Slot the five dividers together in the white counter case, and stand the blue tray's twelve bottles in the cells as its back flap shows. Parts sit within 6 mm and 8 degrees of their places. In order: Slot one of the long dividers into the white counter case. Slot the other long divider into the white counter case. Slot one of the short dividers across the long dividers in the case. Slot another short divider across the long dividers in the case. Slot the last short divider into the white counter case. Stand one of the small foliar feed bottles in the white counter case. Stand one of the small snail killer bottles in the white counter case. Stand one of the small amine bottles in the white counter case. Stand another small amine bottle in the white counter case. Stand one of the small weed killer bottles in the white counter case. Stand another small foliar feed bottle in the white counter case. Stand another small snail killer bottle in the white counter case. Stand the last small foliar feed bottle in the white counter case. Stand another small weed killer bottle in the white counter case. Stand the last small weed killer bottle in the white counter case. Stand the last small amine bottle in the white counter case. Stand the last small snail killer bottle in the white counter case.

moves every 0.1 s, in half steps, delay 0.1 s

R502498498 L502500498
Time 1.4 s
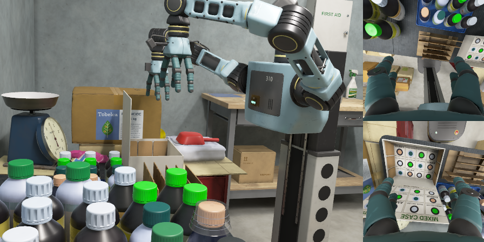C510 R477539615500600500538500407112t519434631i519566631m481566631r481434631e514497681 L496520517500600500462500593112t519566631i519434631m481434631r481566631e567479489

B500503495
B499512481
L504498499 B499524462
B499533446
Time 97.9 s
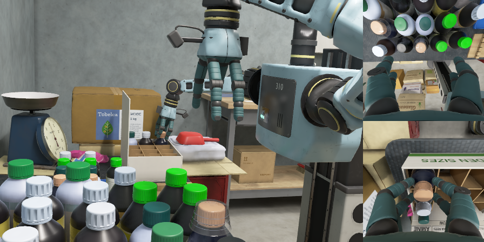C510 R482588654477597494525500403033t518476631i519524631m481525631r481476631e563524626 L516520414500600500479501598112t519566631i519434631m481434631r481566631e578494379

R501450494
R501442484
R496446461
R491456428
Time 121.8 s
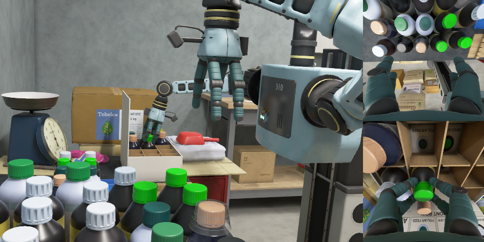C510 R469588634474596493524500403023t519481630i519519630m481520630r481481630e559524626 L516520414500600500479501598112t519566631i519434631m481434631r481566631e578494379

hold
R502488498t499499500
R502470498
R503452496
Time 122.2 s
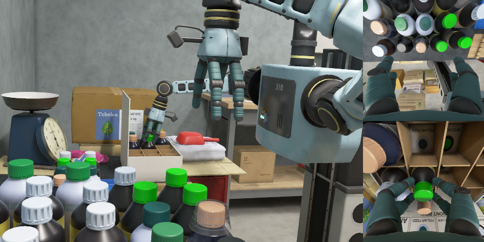C510 R469587634474596493524500403032t519476631i519524631m481524631r481476631e559524626 L516520414500600500479501598112t519566631i519434631m481434631r481566631e578494379

R502446488
R501448466
R502456436
R501462403
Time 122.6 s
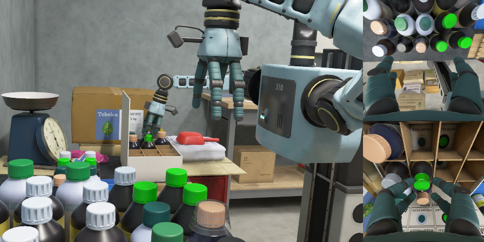C510 R469580632474596493524500403033t518476631i519524631m481524631r481476631e560524626 L516520414500600500479501598112t519566631i519434631m481434631r481566631e578494379

R503470381e496502499
R503474369e490506498
R502480363498498502500
R502486361
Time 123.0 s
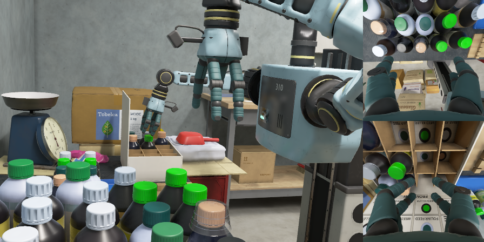C510 R469574615474596494524500403033t518476631i519524631m481524631r481476631e560524626 L516520414500600500479501598112t519566631i519434631m481434631r481566631e578494379

R500492358
R498498360498500502500
R494504359
R485508362
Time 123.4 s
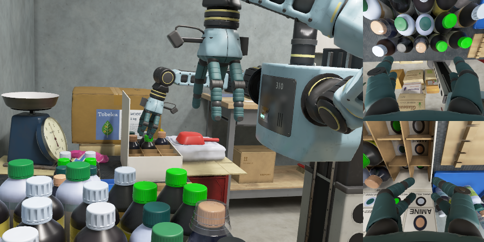C510 R469573592473596494524500403033t518476631i519524631m481524631r481476631e554522626 L516520414501600500479501598112t519566631i519434631m481434631r481566631e578493379

R475512362
R464512367498498502500
R454512367
R447508372
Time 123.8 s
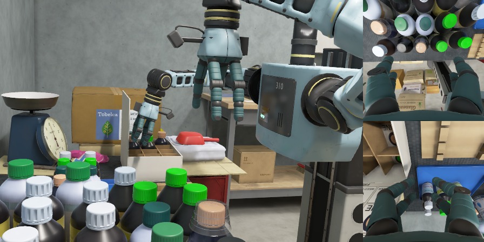C510 R465574570472596493524500403033t518476631i519524631m481524631r481476631e539519623 L516520413500600500479501598112t519566631i519434631m481434631r481566631e579493379

R441506373497500504500
R439504377
R435504376
R432504378e401484399
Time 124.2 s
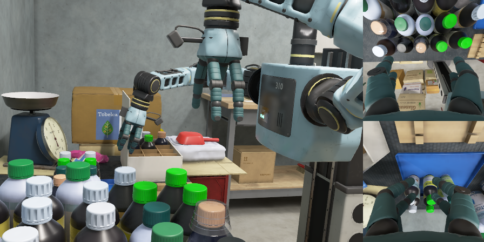C510 R456576550472596493524500403033t518476631i519524631m481524631r481476631e520517612 L516520413500600500479501598112t519566631i519434631m481434631r481566631e579493379

R430504380e410486393
R433502388499500504500e424492395
R439500401
R452502421
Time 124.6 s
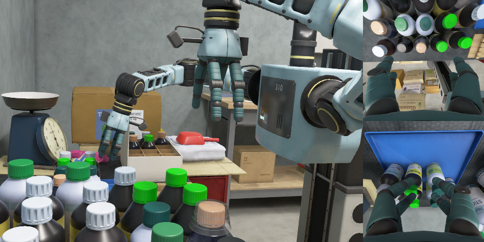C510 R445577530471596493524500403033t518476631i519524631m481524631r481476631e505515596 L516520413500600500479500598112t519566631i519434631m481434631r481566631e578494379

R466504446
R479502466
hold
hold
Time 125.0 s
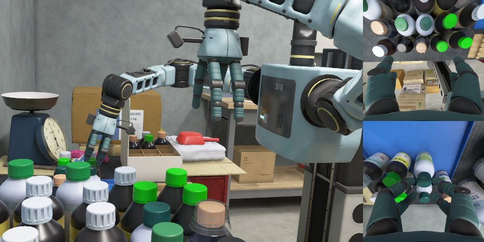C510 R438577519471595493524500403033t518476631i519524631m481524631r481476631e499515585 L516520413500600500479500598112t519566631i519434631m481434631r481566631e579494379

hold
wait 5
R502500502
R501500504
hold
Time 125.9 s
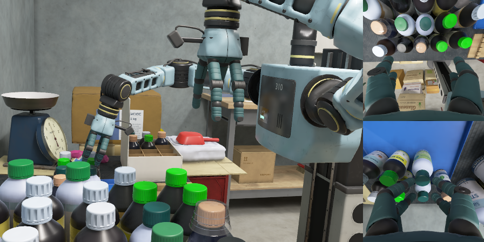C510 R437577518470595492524500403033t518476631i519524631m481524631r481476631e499515584 L516520413500600500479500598112t519566631i519434631m481434631r481566631e579494379

R501500504
hold
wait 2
R502512502
R502526502t500504500i500494500m500495500r500506500
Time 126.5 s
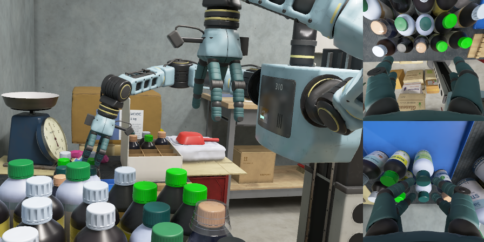C510 R437578519470595492524500403033t518476631i519524631m481524631r481476631e499515584 L516520413500600500479500598112t519566631i519434631m481434631r481566631e579494379

R501542504
R500548502500498500500t500504500i500494500m500495500r500506500
R500542502t500504500i500494500m500495500r500506500
R502530500t500504500i500494500m500495500r500506500
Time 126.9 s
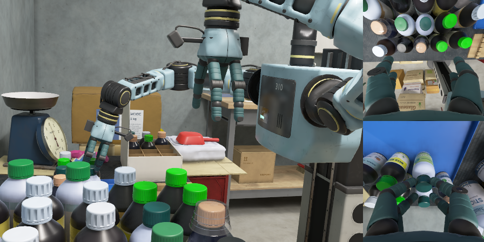C510 R437583519470595493524500403024t518480631i519519631m481519631r481481631e499518584 L516520413500600500479500598112t519566631i519434631m481434631r481566631e579494379

R502516502t500504500i500500499m500495500r500506500
Rt500501500i500496499m500497499r500504499
Rt500504498i500490496m500492496r500510495
Rt500505497i500487495m500489495r500512494
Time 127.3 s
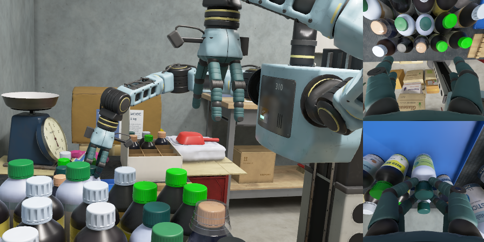C510 R437587519470595492525500403018t518483631i519517631m481516631r481485632e498520583 L516520413500600500479500598112t519566631i519434631m481434631r481566631e579494379

Rt500505498i500489496r500511495
Rm500492497
Rr500509497
Rm500493498
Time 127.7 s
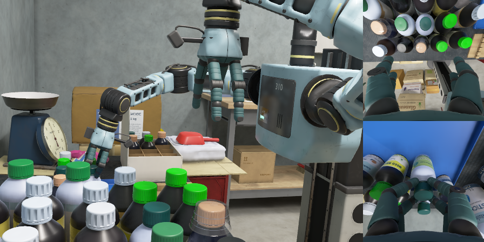C510 R437587519470595492525500403015t518484630i519515630m481513630r481487630e498520583 L516520413500600500479500598112t519566631i519434631m481434631r481566631e579494379

hold
hold
R502480500
R504460501
R508440501t500505498i500489496m500492497r500510496e503470505
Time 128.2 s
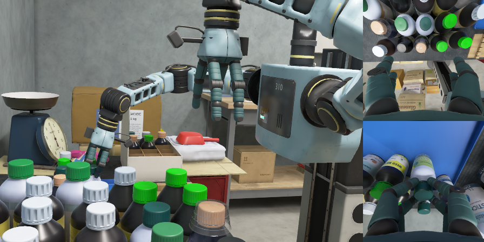C510 R437586519470595492525500403014t519484630i519515630m481513630r481487631e498520583 L516520413500600500479500598112t519566631i519434631m481434631r481566631e579494379

R517434505t500506498i500487495m500491496r500511495
R538424518t500507497i500486494m500489495r500513494
R557420535t500508497i500485493
R571420560i500485494
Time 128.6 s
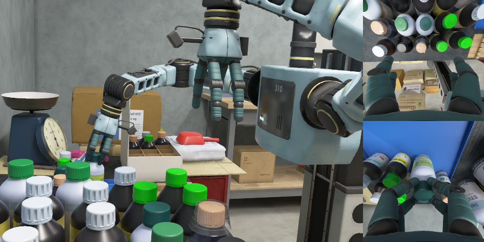C510 R440576520470595492525500403014t519484630i519514630m481512630r481488630e500515586 L516520413500600500479500598112t519566631i519434631m481434631r481566631e579494380

R578426581
R577438599m500490496
R574448611
R568460620e591504591
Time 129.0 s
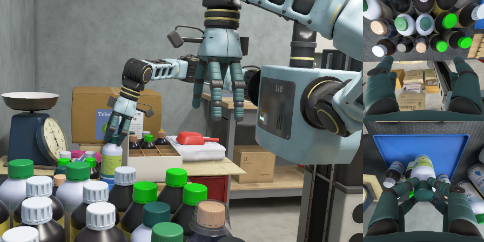C510 R452564533470595492525500403014t519485630i519514630m481512629r481488630e509512600 L516520413500600500479500598112t519566631i519434631m481434631r481566631e579494380

R563466623
R561474629
R558478631
R556482632503502496500
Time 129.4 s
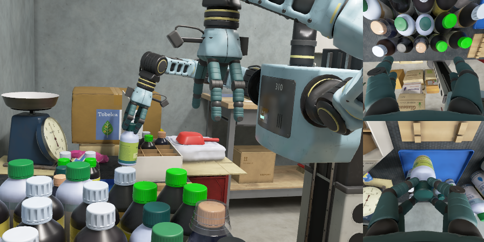C510 R462559553470595492525500403014t519485630i519514630m481512629r481488630e525513615 L516520413501600500479500598112t519566631i519434631m481434631r481566631e579494379

R554484632
R552488634
R549490635i501484493
R547492635
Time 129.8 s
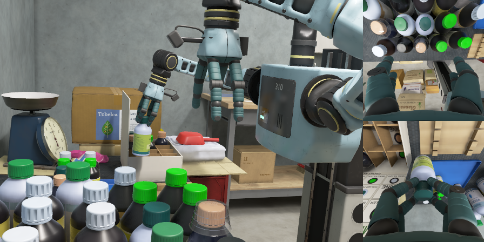C510 R470557575471595492524500403014t519485630i519514630m481512629r481488630e544519624 L516520414501600500479500598112t519566631i519434631m481434631r481566631e579494379

R547494637e598538509
R545496637e587538502
R543498638
R541502638
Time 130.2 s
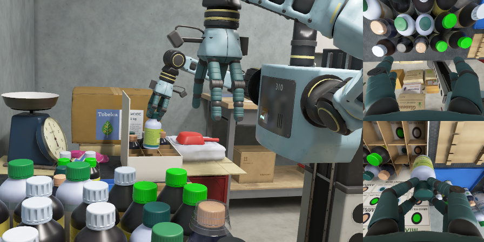C510 R477556597471595492524500403014t519485630i519514630m481512629r481488630e560525626 L516520414500600500479500598112t519566631i519434631m481434631r481566631e578494379

R541504638
R539506638502500498500
R537510636e531512495
R531512624e519508497
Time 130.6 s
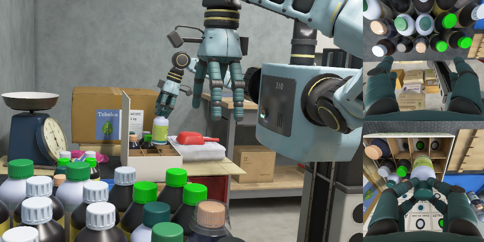C510 R483557619471595492525499403014t519485630i519514630m481512629r481488630e571529625 L516520414500600500479500598112t519566631i519434631m481434631r481566631e579493379

R527514608e511508498
R520514580
R514512555i501484493m501491497r501512496
R509508530
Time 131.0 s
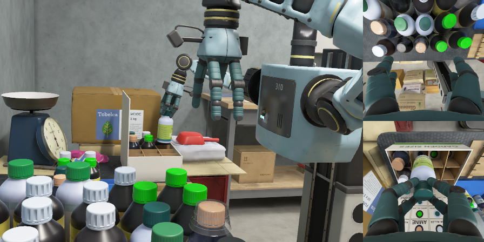C510 R487560636472596492525499403014t519485630i519514630m481512629r481488630e574530625 L516520414500600500479501598112t519566631i519434631m481434631r481566631e578494379

hold
Ri501484493m501491497r501512495
Ri501484492m501490496r501512494
Ri501483492m501490496r501512494
Ri501484493m501491496r501512495
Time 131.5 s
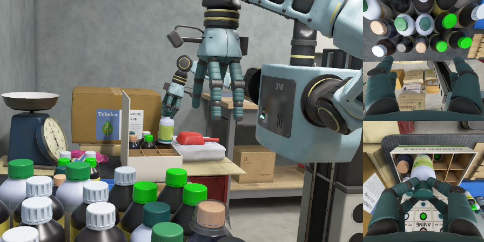C510 R487561639472596493525500403014t519485630i519514630m481512630r481488630e574530625 L516520414500600500479501598112t519566631i519434631m481434631r481566631e578494379

Rt499508497i501484492m501491496r501512495
Ri501484492m501491496r501512495
Ri501484492m501491496r501512495
Ri501484493m501491496r501512495
Ri501484493m501491496r501512495
Ri501484492m501491496r501512495
Ri501484492m501491496r501511495
Ri501484492m501491496r501511495
R503496494i501484493m501491497r501512495
Ri501484493m501491497r501511496
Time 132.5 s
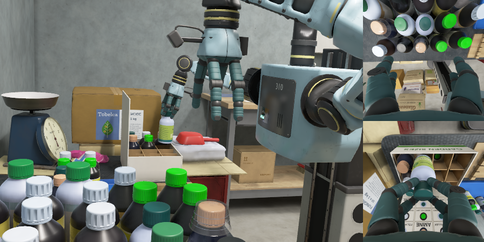C510 R487561639472596493525500403014t519485630i519514630m481512630r481488630e574530625 L516520414500600500479501598112t519566631i519434631m481434631r481566631e578494379

Ri501484493m502491497r502511496
Ri501484492m502491496r502511495
Ri502484493m502491496r502512495
Ri502484493m502491496r502512495
Ri502484492m502491496r502511495
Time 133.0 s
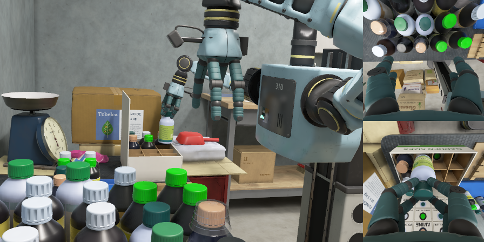C510 R487561638472596493525500403014t519485630i519514630m481512630r481488630e574530625 L516520414500600500479501598112t519566631i519434631m481434631r481566631e578494379

R500496498500500498500i502484492m502491496r502511495
R496500497501500496500i502484493m502491497r502511495
R492506497501500494500i502484493m502491497r502511495
R492512497i502483492m502491496r502511495
R494520497i502483492m502491496r502511495
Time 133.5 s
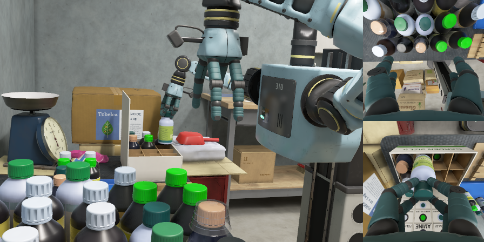C510 R486562638474596493525500403014t519485630i519514630m481512630r481488630e573530625 L516520414500600500479501598112t519566631i519434631m481434631r481566631e578494379

R498530498i502483492m502491496r502511495
R503544496i502483492m502491496r502511495
R503560496i502483492m502491496r502511495
R505574497i502483492m502491496r502511495e513512496
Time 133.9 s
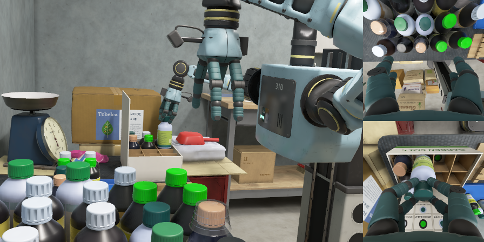C510 R486568638475597493525500403014t519485630i519514630m481512630r481488630e573529625 L516520414500600500479501598112t519566631i519434631m481434631r481566631e578494379

R502584498i502483493m502491497r502511496e507512497
R504580499i502483493m502491497r502511496e507512497
R504568499i502483492m502491496r502511495e502508498
R504548499i502484492m502491496r502512495
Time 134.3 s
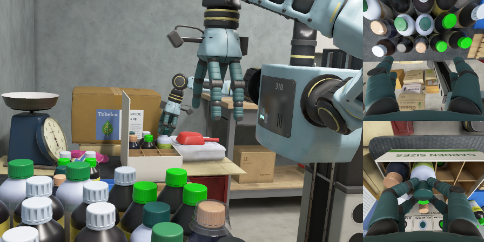C510 R486582638475597493525500403014t519484630i519514630m481512630r481488631e574531624 L516520414500600500479501598112t519566631i519434631m481434631r481566631e578494379

R502528498i502484492m502491496r502512495
R502514498t500504499i501491497m501495499r501506498
R502506498t500499500i500500501m500500501r500499500
Rt500498500i500502500m500502500r500498500
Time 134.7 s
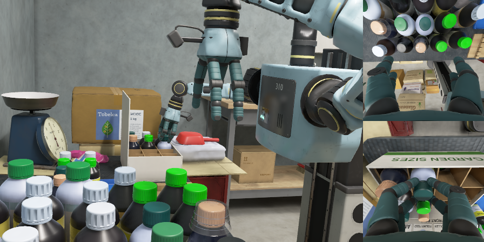C510 R486587638475596493525500403014t519484630i519514630m481512630r481488631e574532624 L516520414500600500479501598112t519566631i519434631m481434631r481566631e578494379

Rt500496500i500504500m500504500r500496500
Rt500493501i500508500m500510500r500490500
Rt500491501i500509500m500510500r500488500
Rt500494501i500506500r500491500
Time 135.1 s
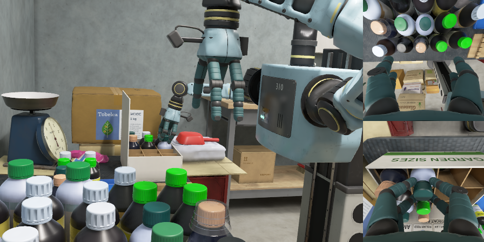C510 R486587638475596493525500403026t519478630i519520631m481519631r481481631e574532624 L516520414500600500479501598112t519566631i519434631m481434631r481566631e578494379

Rt500499500r500497500
R502496498
R502480498
R502460498
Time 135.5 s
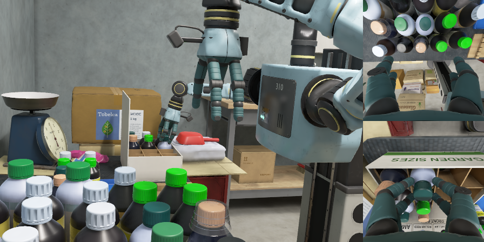C510 R486587638475596493525500403033t519475631i519524631m481524631r481475631e574532624 L516520414500600500479501598112t519566631i519434631m481434631r481566631e578494379

R501446492
R497442479
R490446450
R480452420e489498502
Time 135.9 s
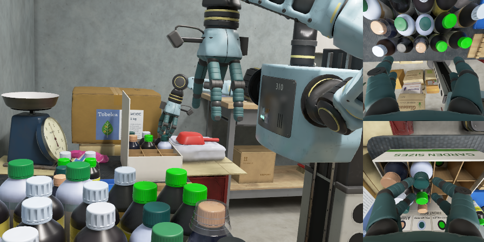C510 R485579636475596493525500403033t519476631i519524631m481524631r481476631e574531624 L516520414500600500479501598112t519566631i519434631m481434631r481566631e578494379

R477462391498500502500e481498503
R473470376e475498504
R474478368e471494505
R475484364e459490506
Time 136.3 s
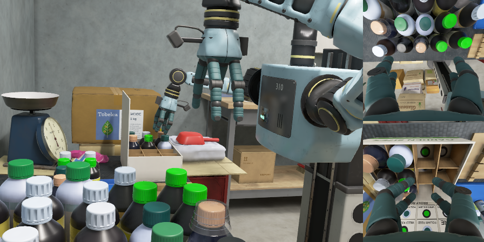C510 R481573619474596493524500403033t519476631i519524631m481524631r481476631e572530625 L516520414501600500479501598112t519566631i519434631m481434631r481566631e578494379

R475492362500500502500
R475498362
R471504364497500504500
R465508365
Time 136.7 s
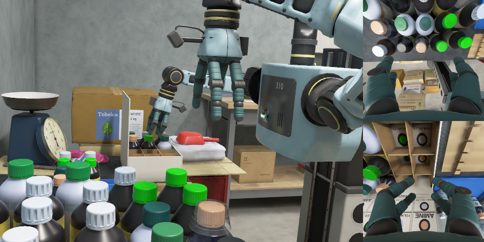C510 R477572597473596494524501403033t519476631i519524631m481524631r481476631e564528626 L516520414500600500479501598112t519566631i519434631m481434631r481566631e578493379

R456512369
R443514375
R427514387
R411514399497500504500
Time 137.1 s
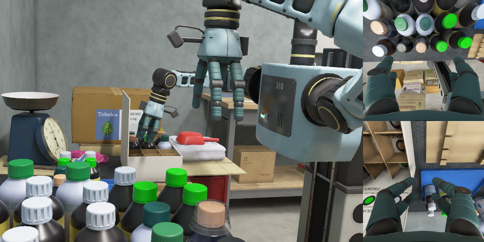C510 R469574576472596493524500403033t519476631i519524631m481524631r481476631e549522625 L516520414500600499479501598112t519566631i519434631m481434631r481566631e578493379

R396512417
R383510433
R375506448
R372504462e399480423
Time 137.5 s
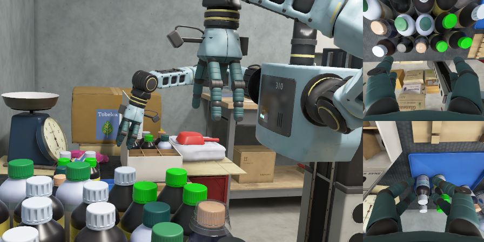C510 R452576563472596493524499403033t519476631i519524631m481524631r481476631e528516617 L516520413500600500479501598112t519566631i519434631m481434631r481566631e579493379

R381504473499500504500e415484426
R396502481
R423502490
R446504495
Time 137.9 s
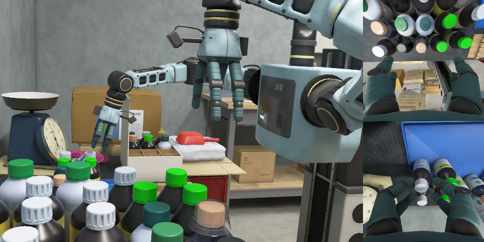C510 R433577558472596492524499403033t519476631i519524631m481524631r481476631e513513605 L516520413500600500479500598112t519566631i519434631m481434631r481566631e579494379

hold
hold
hold
hold
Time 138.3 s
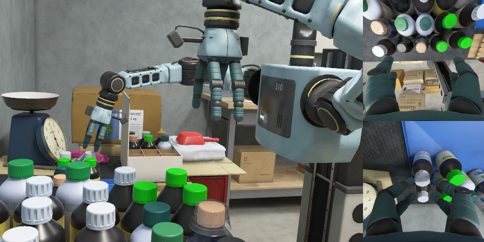C510 R427577557471595492524499403033t519476631i519524631m481524631r481476631e509514601 L516520413500600500479500598112t519566631i519434631m481434631r481566631e579494379

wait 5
R500500502
hold
R502500502
hold
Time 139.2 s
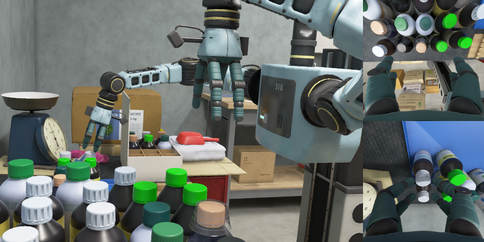C510 R427578558470595492524500403033t519476631i519524631m481524631r481476631e509514601 L516520413500600500479500598112t519566631i519434631m481434631r481566631e579494379

hold
R502498500
hold
R502506500
R502518500
R502534502500498500500t500504500i500496500m500496500r500505500
R502544502
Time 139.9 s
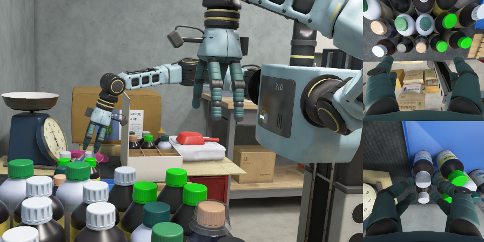C510 R427579558470595492524500403033t519476631i519524631m481524631r481476631e509514601 L516520413500600500479500598112t519566631i519434631m481434631r481566631e579494379

R502544500t500504500i500496500
R504536501t500504500i500496500m500496500r500505500
R502522498t500504500i500496500
R504512501t500504500i500496500m500496500r500504500
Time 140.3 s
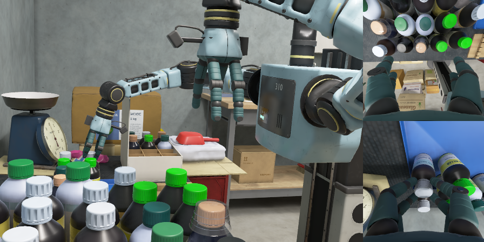C510 R427586558471595492525499403022t519481631i519519631m481519630r481482631e508517600 L516520413500600500479500598112t519566631i519434631m481434631r481566631e579494379

Rt500504500i500496500r500502500
Rt500504500i500496500m500501500r500499500
Rt500504500i500496500r500499500
R502498500t499500500i500501500m500500501r500501500
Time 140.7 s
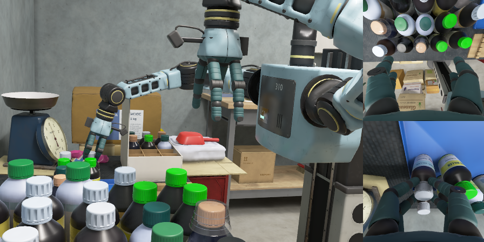C510 R427587558470595492525500403014t519486631i519516631m481518631r481482631e508517600 L516520413500600500479500598112t519566631i519434631m481434631r481566631e579494379

Rt500502499i500495498m500492498r500508498
Rt500506497i500489496m500488496r500513496
hold
Rr500510496
